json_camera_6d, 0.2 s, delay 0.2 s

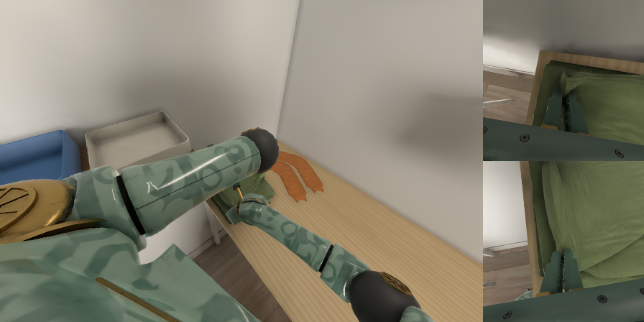R -25 188 645, -29 24 93, 77 -51 38, 5. L -137 77 766, -45 53 72, 77 -19 62, 7. Base. Head 34 43. Camera 1440, 0 -73 -68
{"right": {"position": [-0.025, 0.188, 0.645], "rotation": [-0.566, -0.823, 0.041, 0.772, -0.512, 0.376], "gripper": 0.005}, "left": {"position": [-0.137, 0.077, 0.766], "rotation": [-0.460, -0.827, 0.324, 0.767, -0.185, 0.615], "gripper": 0.007}, "base": [0.000, 0.000, 0.000], "head": [0.600, 0.751]}

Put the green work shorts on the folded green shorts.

{"right": {"position": [-0.031, 0.188, 0.640], "rotation": [-0.561, -0.826, 0.050, 0.778, -0.505, 0.375], "gripper": 0.028}, "left": {"position": [-0.144, 0.077, 0.760], "rotation": [-0.457, -0.825, 0.334, 0.764, -0.172, 0.622], "gripper": 0.030}, "base": [0.000, 0.000, 0.001], "head": [0.599, 0.751]}
